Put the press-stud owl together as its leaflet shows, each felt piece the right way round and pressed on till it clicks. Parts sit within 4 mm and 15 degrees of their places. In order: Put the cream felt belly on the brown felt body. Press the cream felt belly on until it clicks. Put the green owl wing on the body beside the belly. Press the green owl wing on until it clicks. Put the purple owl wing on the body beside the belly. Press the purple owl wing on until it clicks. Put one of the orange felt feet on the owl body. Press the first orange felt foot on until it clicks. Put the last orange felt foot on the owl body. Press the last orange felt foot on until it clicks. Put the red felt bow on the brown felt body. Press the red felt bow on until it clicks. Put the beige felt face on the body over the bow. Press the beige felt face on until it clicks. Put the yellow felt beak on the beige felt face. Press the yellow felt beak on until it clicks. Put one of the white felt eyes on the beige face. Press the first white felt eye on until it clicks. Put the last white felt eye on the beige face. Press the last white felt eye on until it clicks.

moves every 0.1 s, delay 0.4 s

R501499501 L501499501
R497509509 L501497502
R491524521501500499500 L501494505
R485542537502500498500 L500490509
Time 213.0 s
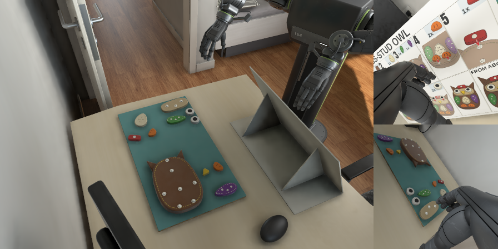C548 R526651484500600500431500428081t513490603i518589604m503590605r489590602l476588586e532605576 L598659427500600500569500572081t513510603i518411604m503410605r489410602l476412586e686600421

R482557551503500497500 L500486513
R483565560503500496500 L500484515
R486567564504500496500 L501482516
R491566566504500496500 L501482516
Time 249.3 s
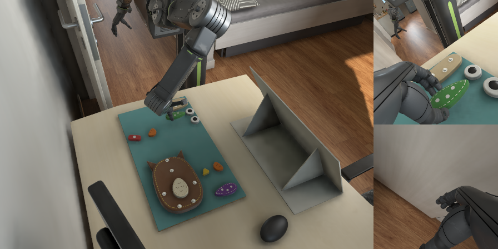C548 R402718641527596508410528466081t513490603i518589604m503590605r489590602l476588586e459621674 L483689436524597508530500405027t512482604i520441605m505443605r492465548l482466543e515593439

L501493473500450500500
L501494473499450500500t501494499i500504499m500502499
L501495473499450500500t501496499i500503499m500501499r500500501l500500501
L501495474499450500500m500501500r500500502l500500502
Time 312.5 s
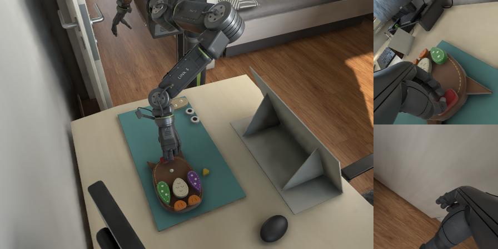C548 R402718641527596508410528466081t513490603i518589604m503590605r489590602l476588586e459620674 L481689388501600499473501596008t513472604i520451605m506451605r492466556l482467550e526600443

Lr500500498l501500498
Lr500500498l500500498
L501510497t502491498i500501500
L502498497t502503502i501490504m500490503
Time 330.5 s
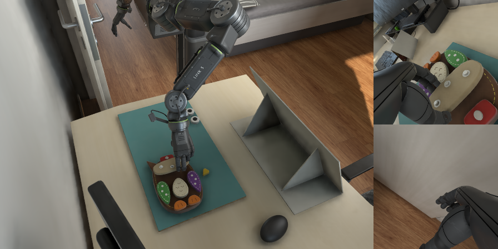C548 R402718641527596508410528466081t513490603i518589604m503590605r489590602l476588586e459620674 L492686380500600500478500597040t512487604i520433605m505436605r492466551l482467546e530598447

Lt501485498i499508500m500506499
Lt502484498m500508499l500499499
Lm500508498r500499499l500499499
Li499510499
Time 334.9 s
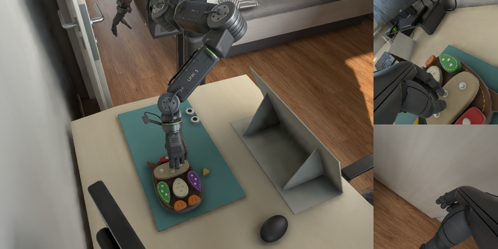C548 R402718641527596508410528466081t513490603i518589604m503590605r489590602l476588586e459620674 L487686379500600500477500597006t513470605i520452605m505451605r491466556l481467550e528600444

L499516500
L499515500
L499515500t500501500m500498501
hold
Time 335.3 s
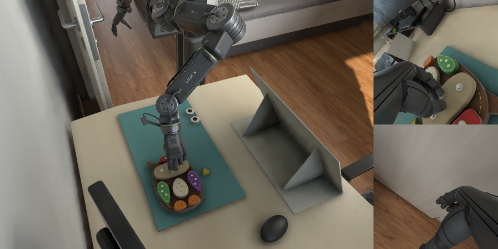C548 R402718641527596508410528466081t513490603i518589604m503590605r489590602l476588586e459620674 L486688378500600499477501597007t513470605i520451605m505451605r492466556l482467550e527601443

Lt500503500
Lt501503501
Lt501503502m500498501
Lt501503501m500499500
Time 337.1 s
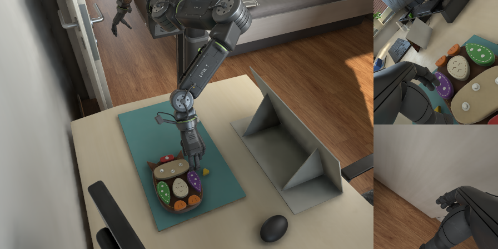C548 R402718641527596508410528466081t513490603i518589604m503590605r489590602l476588586e459620674 L502684379500600499461500592049t513492605i520430605m505430605r492466556l482467550e532597449

hold
hold
hold
hold
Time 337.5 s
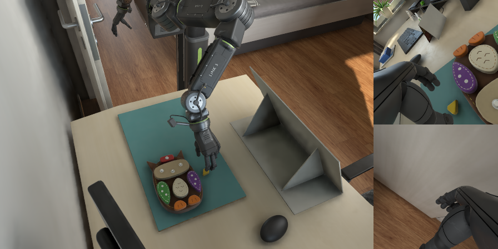C548 R402718641527596508410528466081t513490603i518589604m503590605r489590602l476588586e459620674 L513684379500600499451501587049t513492605i520430605m505430605r492466556l482467550e534596452

L500515500500501500500t500497500i500503500m500503500
L499530500t500491500i500509500m500509500
L499538500t500487500i500512500m500512500
L499535499501501500500t500488500i500512500m500512500
L499525500t500489500i500510500m500506500
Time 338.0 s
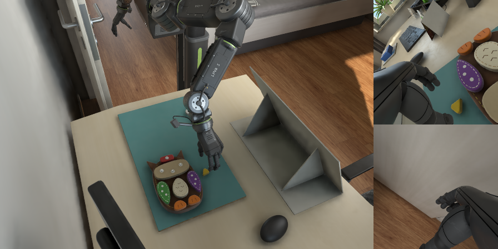C548 R402718641527596508410528466081t513490603i518589604m503590605r489590602l476588586e459620674 L514685380500600499450501587049t513492605i520430605m505430605r492466556l482467550e534596452

L500516500t500496500i500504500m500506500
Lt500496500i500503500
L500504501t500498499i500501500m500502499r500500499
Lt501492497i499504499m500503498r500500498l500500499
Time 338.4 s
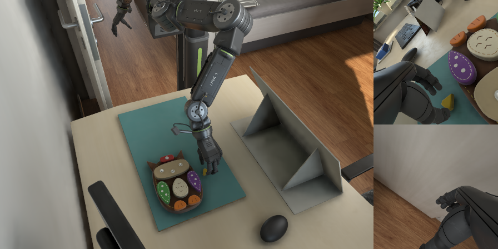C548 R402718641527596508410528466081t513490603i518589604m503590605r489590602l476588586e459620674 L514695379500600500451500587027t513481605i520442605m505441606r492466556l482467550e532601448

Lt501490497i499504499m500503498r500500497l500500498
Lt501489497i499506498m500506498
Lt501489497i499507498r500500498l501500498
Lt501488497m499506498r500500498l501500498
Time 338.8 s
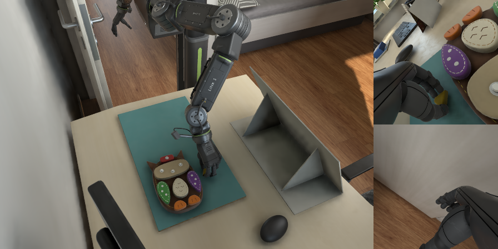C548 R402718641527596508410528466081t513490603i518589604m503590605r489590602l476588586e459620674 L514699380500600500451500587018t513477605i520446605m505446606r492466556l482467550e531603446

Lr500500498
L500498500r500500498l500500498
L500488500
L500475500r500500498l500500498
L500465500
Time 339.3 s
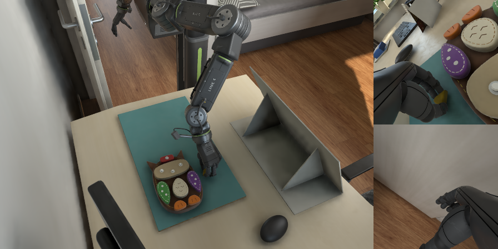C548 R402718641527596508410528466081t513490603i518589604m503590605r489590602l476588586e459620674 L514699380500600500451500587015t513474604i520448605m505447605r492466552l483467547e531603446

L497461500499499500500
L489462498499489500500t500490496r500499498l500499499
L480465496500478500500
L471473495500468500500
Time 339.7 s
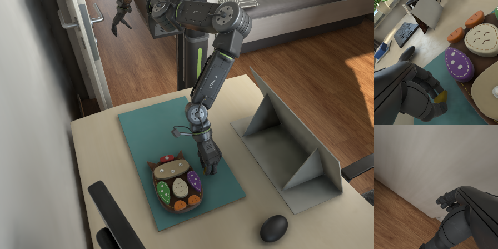C548 R402718641527596508410528466081t513490603i518589604m503590605r489590602l476588586e459620674 L514696379500600500451500587014t513474604i520448605m505447605r492466550l482467545e532601448

L466481494500462500500
L463489494500459500500t501490497i499506498r499499499l500499499e465511467
L462494494500458500500e457510465
L463498495500460500500e448503466
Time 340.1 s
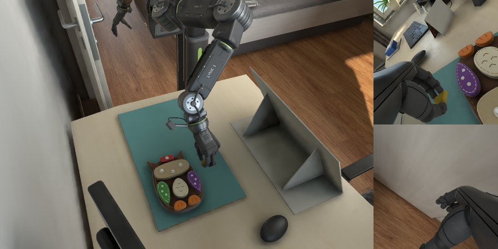C548 R402718641527596508410528466081t513490603i518589604m503590605r489590602l476588586e459620674 L512684379500600499443501582013t512473604i520448605m505447605r492466548l482466544e532596450

L465500495500462499500e441496470
L467502496500467499500e438493474
L468505496500472500500e441494479
L474505498500480500500e454497486
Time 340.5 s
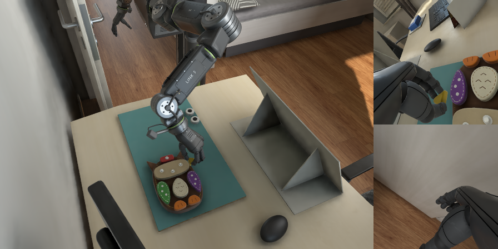C548 R402718641527596508410528466081t513490603i518589604m503590605r489590602l476588586e459620674 L501679377500600499414500551013t512474603i519448605m505447605r492465547l482465543e523599441

L484504499500488501500e472499492
L492502500
hold
hold
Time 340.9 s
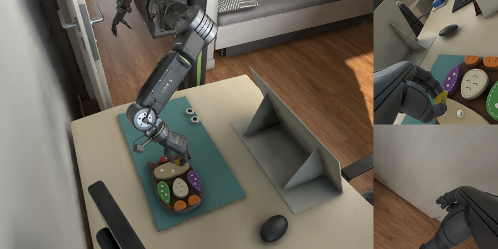C548 R402718641527596508410528466081t513490603i518589604m503590605r489590602l476588586e459620674 L491679375501600500401501515013t512474603i519448605m505447605r491465547l482465543e505598432

hold
L501501500500501500500
L501509500500502500500e495502498
L501518500500503500500e492504497
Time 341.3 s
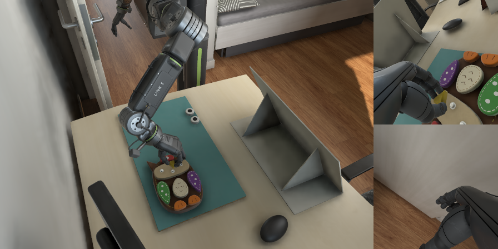C548 R402718641527596508410528466081t513490603i518589604m503590605r489590602l476588586e459620674 L486680374501600500400501504013t512474603i519448605m505447605r491465547l482465543e498597430

L501522500500503500500e490506496
L501521500500503500500e491506496
L501515501e492504497
L501510501e493501498
hold
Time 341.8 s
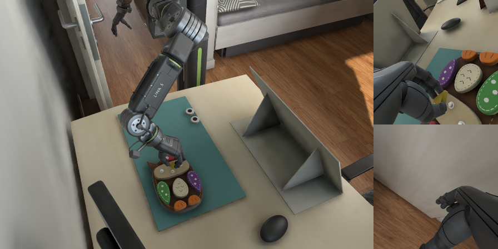C548 R402718641527596508410528466081t513490603i518589604m503590605r489590602l476588586e459620674 L486682374500600500400500506013t512474603i519448605m505447605r491465547l482465543e497598429

hold
hold
hold
L500499500t501491498i500505499m500504499r500499500
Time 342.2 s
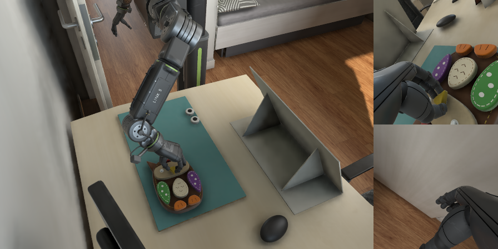C548 R402718641527596508410528466081t513490603i518589604m503590605r489590602l476588586e459620674 L487688374501600500400501508015t512475604i519448605m505447605r491465547l482465543e494599428

Lt500497500i500502500m500501500r500499500e495497500
Lt500501500i500499500m500499500r500501500
L500500500m500499500r500501500e491496500
Lt500501500i500498500m500498500e491496500
Lt500502500i500497500m500498500
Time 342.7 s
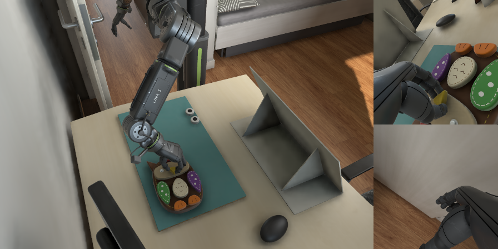C548 R402718641527596508410528466081t513490603i518589604m503590605r489590602l476588586e459620674 L487688374500600500400500508016t512476604i520448605m505447605r491465547l482465543e493599428

L501495501t500504500i500496500m500496500e491491502
L501490501t500503500i500496500m500496500r500500501l500500501e491488503
L501485501t501502500i500497500r500502502l501502502
L500484501i500498500r500501505l500501503
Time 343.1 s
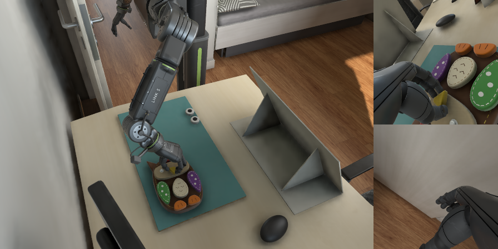C548 R402718641527596508410528466081t513490603i518589604m503590605r489590602l476588586e459620674 L487688374500600500400500508019t512478604i520446605m505445605r492465547l482465543e491598428

L500488501i500498500l501502504
Lt500501500r500500503l500501505
Lr500500502
Lm500499500r500500502
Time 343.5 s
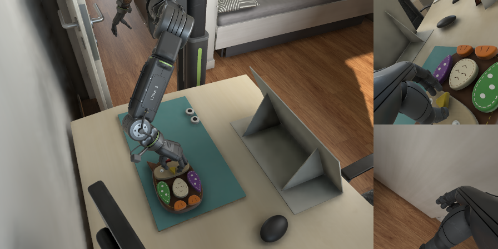C548 R402718641527596508410528466081t513490603i518589604m503590605r489590602l476588586e459620674 L487687374501600500400501508027t512481604i520442605m505441605r492465548l482465543e489595429

hold
Lr500500502
Ll500500501
hold
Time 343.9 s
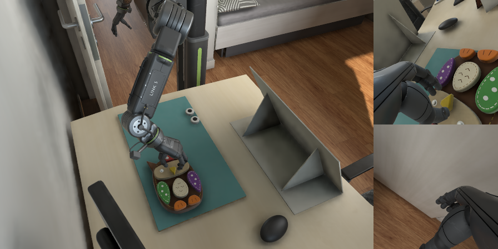C548 R402718641527596508410528466081t513490603i518589604m503590605r489590602l476588586e459620674 L487683374500600500400500508029t512481604i520440605m505440605r492466552l482468548e488593430

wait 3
L500501501t500496500i500504500m500505500
L501502501
L501503501t500496500i500504500m500505500
L501505500t500496500i500504500m500505500
L500508500i500504500m500505500
L500511500t500497500i500504500m500505500
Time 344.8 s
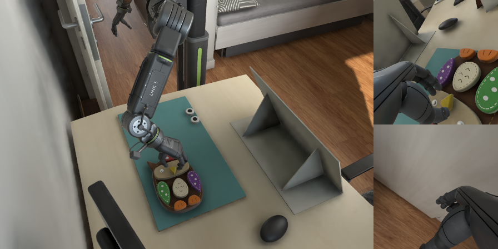C548 R402718641527596508410528466081t513490603i518589604m503590605r489590602l476588586e459620674 L487683374500600500400500508026t512480604i520441605m505442605r492466555l482468550e488593430

L500513501t500497500i500505500m500505500
L501512501t500496500i500505500
L500510501t500496500i500504500
L500510500t500495500i500499500
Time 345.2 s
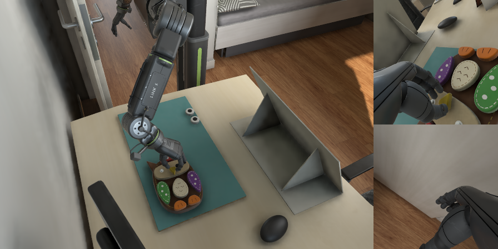C548 R402718641527596508410528466081t513490603i518589604m503590605r489590602l476588586e459620674 L487685374500600500400500508016t513476604i520446605m505448605r492466555l482468550e489594429

Lt500496500i500501500m501500500
Lt500494498i499504499m500502499l501500499
Lt500492497i499506498m500504499r500499498l501499498
Lr500500497l501500498
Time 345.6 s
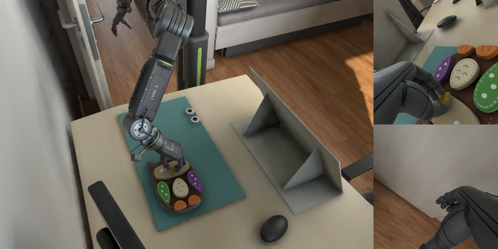C548 R402718642527596508410528466081t513490603i518589604m503590605r489590602l476588586e459620674 L487687374501600499400501508012t513475605i520450606m505450605r492466555l482468550e489596429

L500507500r500500498
L500495500t500501500i500496500m500497501
L500484503t500515501i501482501m500483502r500500502l500500501
L505478518503499500500t500525501i503473501m500478502
L512477537505498500500t500523500i500477500m500477500e505463518
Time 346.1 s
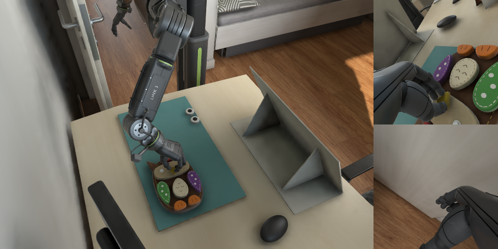C548 R402718642527596508410528466081t513490603i518589604m503590605r489590602l476588586e459620674 L487687374501600499400501508010t513473604i520451605m505450604r492466554l482467549e489596429

L517483553506498500500i499487499r500500501l500500501
L520490561507497499500
L521496563508497499500
L521500564509497499500
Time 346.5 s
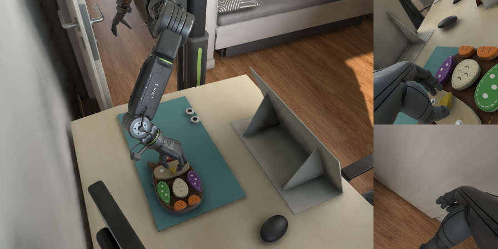C548 R402718641527596508410528466081t513490603i518589604m503590605r489590602l476588586e459620674 L487685375500600500400500508026t513480605i520441606m505441606r492466554l482467549e489592430

L521503564509497499500
L521505565508497499500
L521507564508497499500
L520508564508497500500
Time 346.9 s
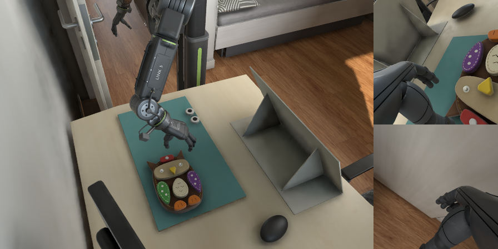C548 R402718641527596508410528466081t513490603i518589604m503590605r489590602l476588586e459620674 L492680393500600506400500506063t513498604i520423605m505423605r492466555l482467550e491581437

L520512564508497500500
L519514562507497500500
L517516555506498500500e495501498
L514515545505498500500
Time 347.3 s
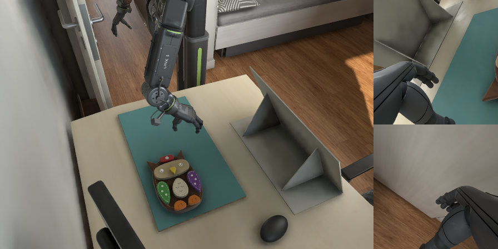C548 R402718641527596508410528466081t513490603i518589604m503590605r489590602l476588586e459620674 L499682413501599514400500504063t513498604i520423605m505422605r492466555l482467550e493574442

L509511529
hold
hold
L501501503
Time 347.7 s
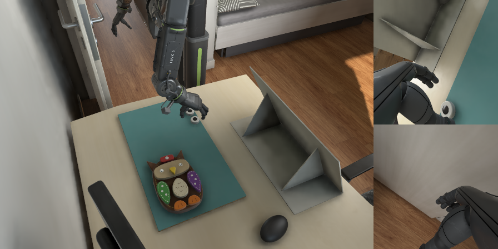C548 R402718641527596508410528466081t513490603i518589604m503590605r489590602l476588586e459620674 L504686433500598521400500501063t513498604i520423605m505422605r492466555l482467550e493572443

hold
hold
L500512500t500495500i500503500m500503500
L500522499500500499500t500490500i500509500m500508500
